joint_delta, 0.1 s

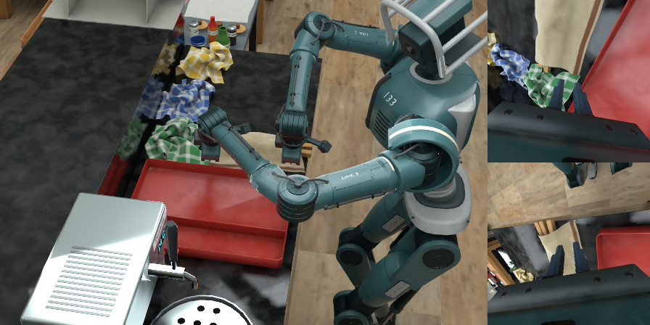R joints 111 -16 -107 80 115 -101 89, 349 60 79, 0 -49 -87, 0 87 -49, 18. L joints 88 33 -83 80 101 -69 51, 569 81 79, 14 -48 -87, -8 87 -49, 19. Torso joints 418. Base. Camera 285 1518 1359, 10 -74 -67, -99 -14 1

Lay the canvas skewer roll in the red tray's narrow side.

R503547513559490536511513 L518466483485475482521509 B500500500
